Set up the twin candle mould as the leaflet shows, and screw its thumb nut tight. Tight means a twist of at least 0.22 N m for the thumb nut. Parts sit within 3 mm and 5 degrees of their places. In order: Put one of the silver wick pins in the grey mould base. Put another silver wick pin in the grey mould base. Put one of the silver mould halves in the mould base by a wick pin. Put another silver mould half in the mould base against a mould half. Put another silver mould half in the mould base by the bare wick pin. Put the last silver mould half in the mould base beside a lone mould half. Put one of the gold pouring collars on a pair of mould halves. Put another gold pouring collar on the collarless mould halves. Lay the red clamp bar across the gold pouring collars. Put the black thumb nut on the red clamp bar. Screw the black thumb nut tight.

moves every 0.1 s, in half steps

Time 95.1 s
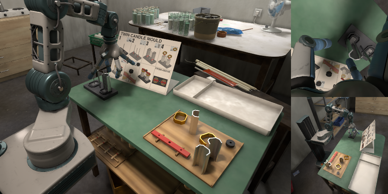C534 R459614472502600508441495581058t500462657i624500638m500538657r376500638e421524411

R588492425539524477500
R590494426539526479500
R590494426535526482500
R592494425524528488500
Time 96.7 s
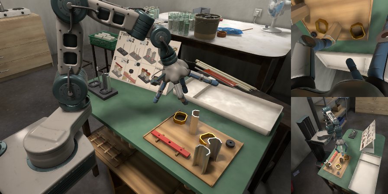C534 R540610410544589494519497598058t500462657i624500638m500538657r376500638e446524402

R558534456492516488500
R531538476497510492500
R512534492498504495500
R502524501
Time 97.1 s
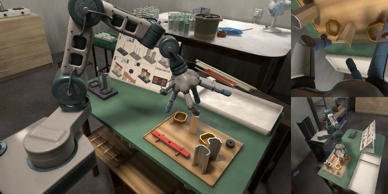C534 R549617403548587487527500596058t500462657i624500638m500538657r376500638e455527403

hold
hold
hold
R500512500
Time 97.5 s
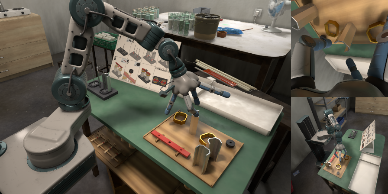C534 R549618404548586486527500596058t500462657i624500638m500538657r376500638e455527404

R500524500
R500534500
R500536500
R500530500
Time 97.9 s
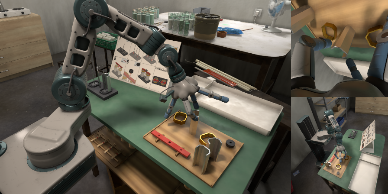C534 R549624404548586486527500596058t500462657i624500638m500538657r376500638e458528404

R500522500
R500512500
hold
hold
Rt500504500m500495500
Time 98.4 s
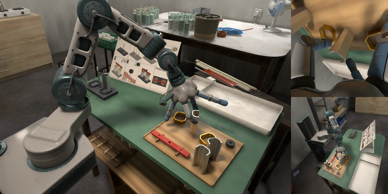C534 R549627404549586486527500596058t500462657i624500638m500538657r376500638e460529405

hold
Rt500504500m500495500
Rt500504500m500495500
Rt500504500m500495500
